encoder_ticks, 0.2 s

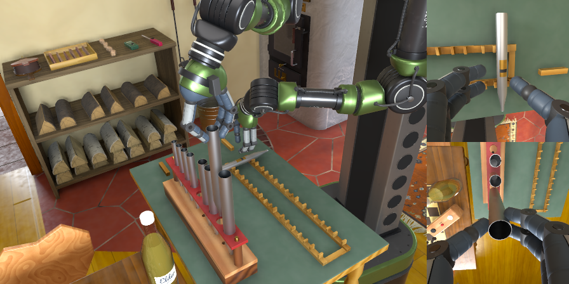R joints -46 58 52 -19 -78 -149, 603 279 377, -6 -2 -100, -97 -24 7, 16, tips 0 -17 144, 12 16 146, -12 16 146. L joints -23 -7 103 43 -72 108, 421 -16 110, 11 -16 -98, 3 -99 16, 29, tips 0 24 145, 12 -22 147, -12 -22 147. Torso joints 629. Base. Camera 781 863 767, -24 -79 -56, -93 35 -8
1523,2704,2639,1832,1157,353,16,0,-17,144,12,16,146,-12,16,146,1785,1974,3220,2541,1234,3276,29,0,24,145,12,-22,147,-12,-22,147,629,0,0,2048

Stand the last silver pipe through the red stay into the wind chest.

1522,2704,2640,1832,1156,353,1,0,-3,139,12,3,141,-12,4,142,1745,2013,3140,2501,1273,3380,29,0,24,145,12,-22,147,-12,-22,147,629,0,0,2048
